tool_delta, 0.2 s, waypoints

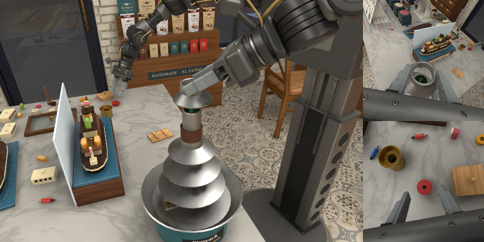R -326 548 1165, -34 88 -34, -70 0 71, 55. L 22 205 467, -76 58 29, 35 0 94, 49. Base. Camera 615, -1 53 85, 100 2 0

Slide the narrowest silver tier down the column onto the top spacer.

R500500500 L486500510500500500495 B500500500
